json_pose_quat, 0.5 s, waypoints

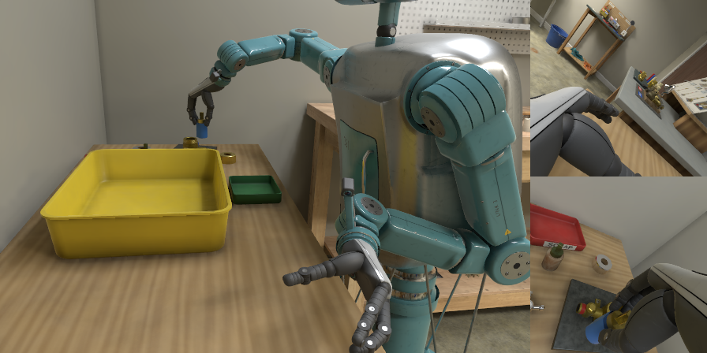R 480 -450 136, 0 0 -100, 75 -66 -1, 26, tips 15 26 124, 21 66 125, 3 67 125. L 362 400 78, 88 46 -13, 47 -87 17, 96, tips 15 12 123, 21 -106 124, 4 -106 125. Base. Camera 522 797 390, -18 -93 -33, -98 18 4
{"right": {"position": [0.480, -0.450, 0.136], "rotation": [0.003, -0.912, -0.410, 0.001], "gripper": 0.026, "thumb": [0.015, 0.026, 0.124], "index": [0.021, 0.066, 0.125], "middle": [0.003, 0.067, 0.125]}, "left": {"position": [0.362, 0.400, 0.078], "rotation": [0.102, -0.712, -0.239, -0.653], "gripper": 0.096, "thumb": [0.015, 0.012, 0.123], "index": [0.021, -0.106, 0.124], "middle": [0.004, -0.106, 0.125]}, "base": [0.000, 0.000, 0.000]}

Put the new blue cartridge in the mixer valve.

{"right": {"position": [0.509, -0.512, 0.126], "rotation": [0.001, -0.993, -0.115, 0.001], "gripper": 0.011, "thumb": [0.017, 0.057, 0.113], "index": [0.020, 0.047, 0.118], "middle": [0.004, 0.057, 0.121]}, "left": {"rotation": [0.102, -0.711, -0.239, -0.653]}}
